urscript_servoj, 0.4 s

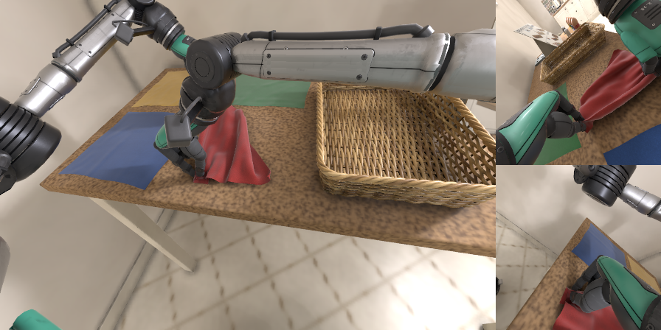R joints 120 -6 -92 79 109 -53 -17, 427 264 815, -1 0 -100, -14 99 0, 0, tips 14 33 124, 17 47 124, 7 45 63, -10 43 56, -22 42 51. L joints 107 53 -68 64 114 -92 -67, 629 312 854, 0 0 -100, -15 99 0, 0, tips 15 -40 126, 18 -54 126, 7 -45 63, -10 -43 56, -22 -42 51. Torso joints 82. Base. Head 22 28. Camera 242 35 1096, 59 33 -74, 35 -93 -14
servoj([2.0912, -0.1044, -1.6058, 1.3758, 1.9071, -0.9276, -0.2987]) # right
rq_move(255) # right
set_thumb([0.014, 0.033, 0.124]) # right
set_index([0.017, 0.047, 0.124]) # right
set_middle([0.007, 0.045, 0.063]) # right
set_ring([-0.010, 0.043, 0.056]) # right
set_little([-0.022, 0.042, 0.051]) # right
servoj([1.8680, 0.9291, -1.1893, 1.1231, 1.9955, -1.6040, -1.1682]) # left
rq_move(255) # left
set_thumb([0.015, -0.040, 0.126]) # left
set_index([0.018, -0.054, 0.126]) # left
set_middle([0.007, -0.045, 0.063]) # left
set_ring([-0.010, -0.043, 0.056]) # left
set_little([-0.022, -0.042, 0.051]) # left
set_torso([0.082])
set_base([0.000, 0.000, 0.0000])
set_head([0.3856, 0.4881])

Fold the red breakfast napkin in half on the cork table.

servoj([2.0882, -0.0930, -1.6102, 1.3884, 1.9032, -0.9270, -0.2983]) # right
set_thumb([0.016, 0.045, 0.121]) # right
set_index([0.019, 0.036, 0.120]) # right
set_middle([0.007, 0.044, 0.063]) # right
set_little([-0.021, 0.042, 0.051]) # right
servoj([1.8688, 0.9272, -1.1896, 1.1207, 1.9949, -1.6047, -1.1684]) # left
set_thumb([0.016, -0.058, 0.120]) # left
set_index([0.019, -0.038, 0.121]) # left
set_base([0.000, 0.000, 0.0002])
set_head([0.3846, 0.4879])
